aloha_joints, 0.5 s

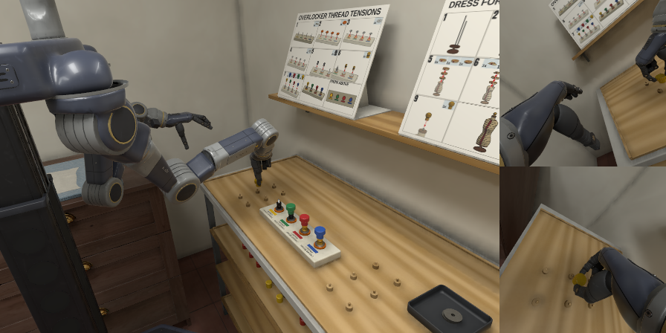R joints -45 47 37 56 5 -76 -60, 531 123 73, 0 0 -100, 30 95 0, 12, tips 15 28 124, 15 65 125, 7 44 65, -10 41 57, -22 41 52. L joints 22 -7 30 127 52 -72 -43, 399 352 201, 50 -1 -87, -87 0 -50, 96, tips 15 12 123, 21 -106 124, 4 -106 125, -13 -107 122, -28 -104 102. Torso joints 587. Base. Camera 93 -819 589, 36 84 -41, 90 -43 -8
[0.383, -0.122, 0.518, 2.221, 0.900, -1.258, -0.753, 1.00, 0.015, 0.012, 0.123, 0.021, -0.106, 0.124, 0.004, -0.106, 0.125, -0.013, -0.107, 0.122, -0.028, -0.104, 0.102, -0.782, 0.818, 0.654, 0.986, 0.092, -1.334, -1.053, 0.12, 0.015, 0.028, 0.124, 0.015, 0.065, 0.125, 0.007, 0.044, 0.065, -0.010, 0.041, 0.057, -0.022, 0.041, 0.052, 0.587, 0.000, 0.000, 0.000]

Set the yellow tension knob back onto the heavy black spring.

[0.384, -0.121, 0.519, 2.222, 0.901, -1.259, -0.753, 1.00, 0.015, 0.012, 0.123, 0.021, -0.106, 0.124, 0.004, -0.106, 0.125, -0.013, -0.107, 0.122, -0.028, -0.104, 0.102, -0.604, 0.857, 0.602, 0.985, 0.198, -1.651, -1.419, 0.00, 0.016, 0.044, 0.119, 0.018, 0.047, 0.120, 0.007, 0.045, 0.063, -0.011, 0.042, 0.057, -0.021, 0.042, 0.052, 0.588, 0.000, 0.000, 0.000]
